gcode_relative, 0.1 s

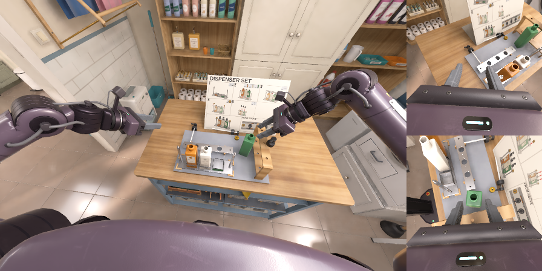R 518 -180 1080, 9 53 -84, 98 -17 0, 47. L 467 250 1128, 61 -47 -64, -61 -79 0, 50. Base. Camera 130 10 1512, 61 8 -79, 13 -99 0

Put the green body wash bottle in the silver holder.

T1 G91 G1 X0.6 Y6.4 Z-4.9 A-0.8 B0.1 C2.0 S47.2
T2 G91 G1 X-4.2 Y8.4 Z-0.3 A0.3 B-0.1 C-0.9 S50.0
